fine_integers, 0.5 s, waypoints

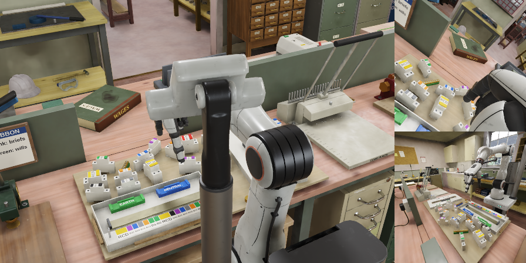R 526 0 264, 0 0 -100, 100 0 0, 99, tips 21 -16 175, 21 148 176, 9 62 109, -15 57 104, -31 53 100. Base. Camera -516 406 1009, 76 -37 -53, -45 -89 -3
52629,-39,26443,22223,22197,-8,9949,2140,-1569,17522,2124,14807,17596,853,6213,10934,-1511,5669,10359,-3089,5329,9989,0,0,0

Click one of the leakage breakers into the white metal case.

53860,1381,26391,21239,23134,-18,8416,2143,-567,17622,2153,13114,17788,856,6166,10615,-1384,5694,9433,-2999,5507,8495,-11,18,1
